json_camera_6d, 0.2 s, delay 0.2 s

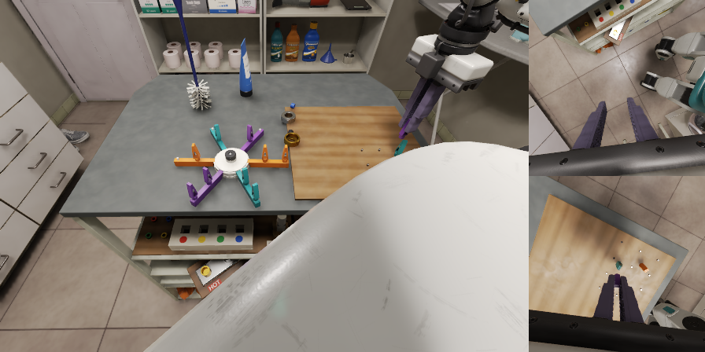R 331 -119 538, 0 64 77, 31 73 -61, 10. L -328 161 220, 0 64 77, 95 25 -21, 40. Base. Head -42 50. Camera 449, 0 -64 -77
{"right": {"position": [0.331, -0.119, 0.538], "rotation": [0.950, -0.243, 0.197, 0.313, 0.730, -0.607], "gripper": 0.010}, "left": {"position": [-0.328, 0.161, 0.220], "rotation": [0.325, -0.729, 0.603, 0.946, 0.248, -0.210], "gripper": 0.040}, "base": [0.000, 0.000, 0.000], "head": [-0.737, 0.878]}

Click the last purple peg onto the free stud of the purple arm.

{"right": {"position": [0.231, -0.135, 0.560], "rotation": [0.870, -0.378, 0.315, 0.492, 0.670, -0.556], "gripper": 0.000}, "left": {"position": [-0.328, 0.161, 0.220], "rotation": [0.326, -0.728, 0.603, 0.945, 0.249, -0.211], "gripper": 0.040}, "base": [0.000, 0.000, 0.000], "head": [-0.735, 0.878]}
